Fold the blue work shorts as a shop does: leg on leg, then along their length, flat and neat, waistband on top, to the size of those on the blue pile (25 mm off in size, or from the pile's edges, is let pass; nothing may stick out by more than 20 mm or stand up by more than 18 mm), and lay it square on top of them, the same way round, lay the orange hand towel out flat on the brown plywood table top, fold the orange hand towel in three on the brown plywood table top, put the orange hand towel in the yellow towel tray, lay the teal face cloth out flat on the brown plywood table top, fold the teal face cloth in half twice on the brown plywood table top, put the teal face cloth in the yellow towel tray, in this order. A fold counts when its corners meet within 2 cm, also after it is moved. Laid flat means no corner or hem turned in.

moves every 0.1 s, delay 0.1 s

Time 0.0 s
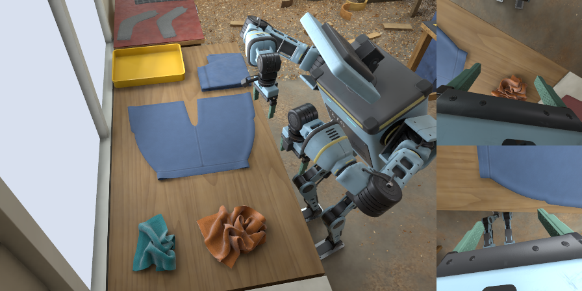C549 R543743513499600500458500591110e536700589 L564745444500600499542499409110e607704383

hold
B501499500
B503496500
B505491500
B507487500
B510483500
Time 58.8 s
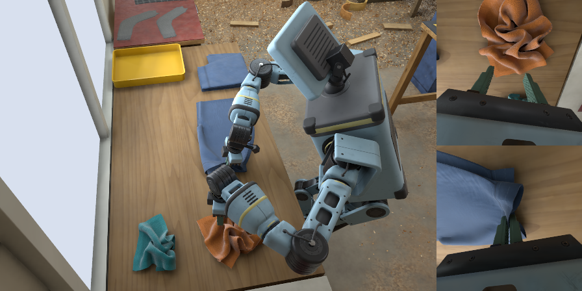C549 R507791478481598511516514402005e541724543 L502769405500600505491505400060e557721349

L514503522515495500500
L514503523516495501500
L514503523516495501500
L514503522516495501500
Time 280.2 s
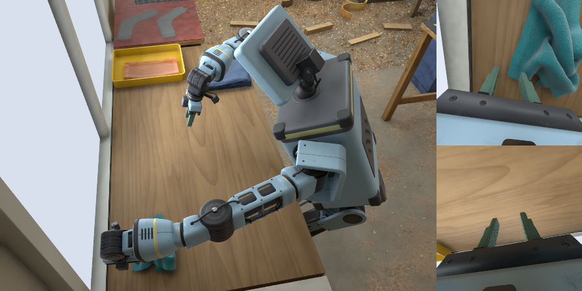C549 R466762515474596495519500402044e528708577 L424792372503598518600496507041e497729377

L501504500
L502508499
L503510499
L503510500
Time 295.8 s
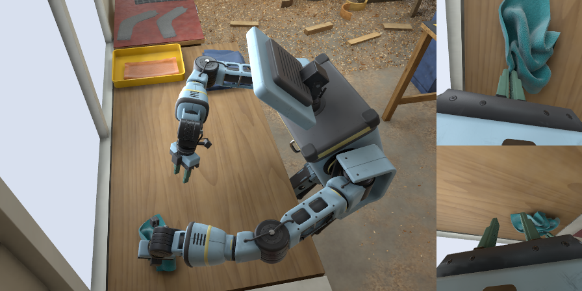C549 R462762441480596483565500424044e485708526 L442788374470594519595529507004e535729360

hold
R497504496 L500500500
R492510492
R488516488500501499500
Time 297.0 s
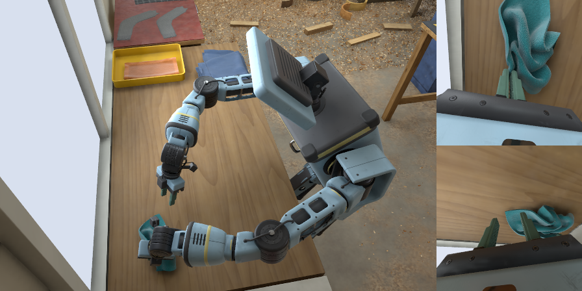C549 R449780427481597482562497422044e486721508 L442788374470594519595529507004e535729360

R484520484499501500500
R488516487499501500500
R491511490
R495506495500501500500
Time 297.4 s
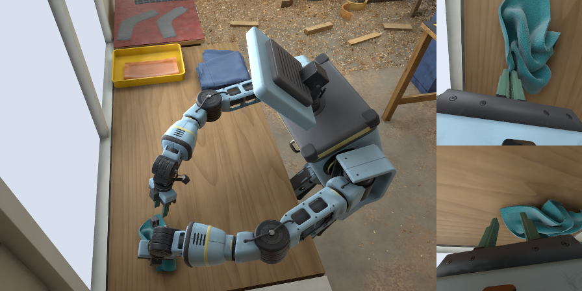C549 R442788420482597481561496421044e490727497 L442788374470594519595529507004e535729360

hold
hold
hold
R494503503500502500500
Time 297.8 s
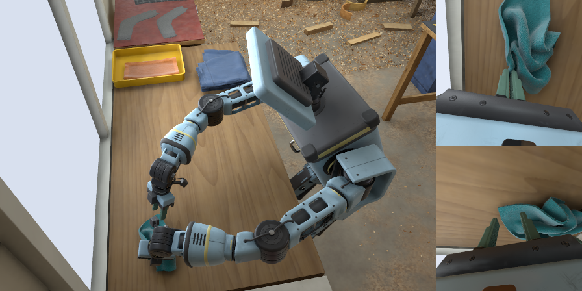C549 R441790419482597481561496421044e491729494 L442788374470594519595529507004e535729360

R490507506500504500500
R491511505499505500500
R493512503499504500500
R495513500
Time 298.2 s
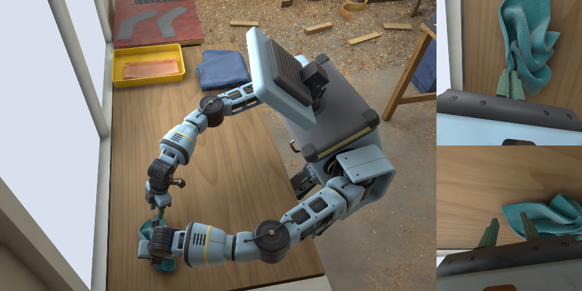C549 R438792421481596482557495418044e492730494 L442788374470594519595529507004e535729360

R497513497
R499509498
hold
hold
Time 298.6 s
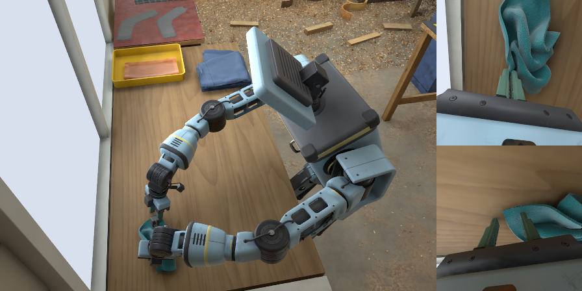C549 R437798420481596482555495417044e493733491 L442788374470594519595529507004e535729360

R500500500
hold
R500502500
R499503500
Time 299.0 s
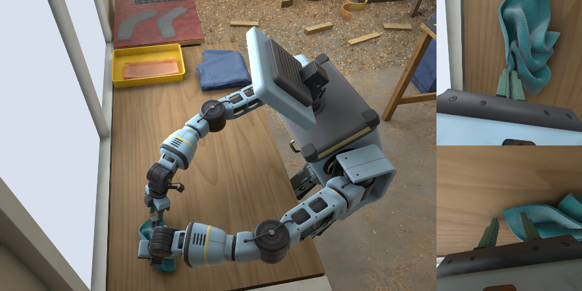C549 R436798420481596482555495417044e493733491 L442788374470594519595529507004e535729360

R499503499
R500503499
R500503499
R499504499
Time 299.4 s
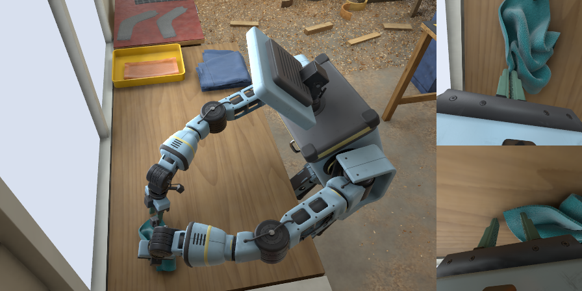C549 R436799420481596482555495417044e494734490 L442788374470594519595529507004e535729360

hold
hold
hold
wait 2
R500504499500500500494
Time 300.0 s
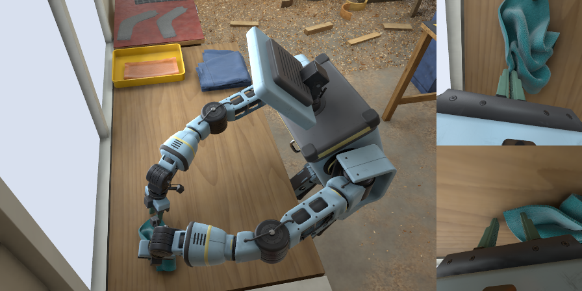C549 R436799420481596482555495417044e495734489 L442788374470594519595529507004e535729360

R501503498
R502503496500500500489
R502503496
R502503497499500500494
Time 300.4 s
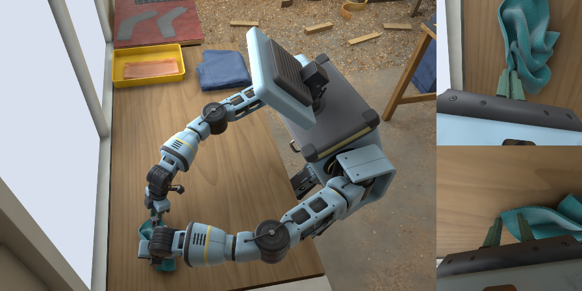C549 R436799419481596482555495417031e495734488 L442788374470594519595529507004e535729360

R503503497
R502504498499500499493
R503504496499500499500
R502504497499500499494
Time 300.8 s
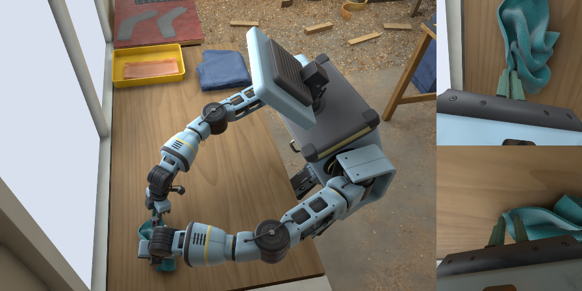C549 R437799418481596480555493417018e495735488 L442788374470594519595529507004e535729360

R503503496498500498500
R502503497498500498495
R502504497498500498500
R501504499498500499495
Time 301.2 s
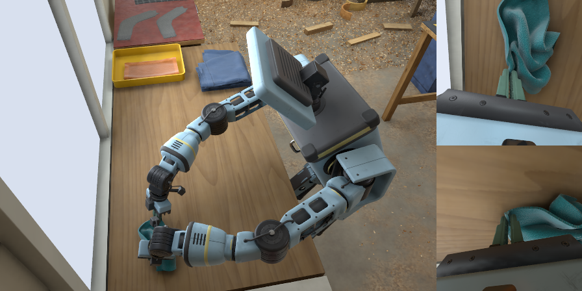C549 R438799416483596477555490417007e495735488 L442788374470594519595529507004e535729360

R501503499499500499500
hold
hold
R500504500
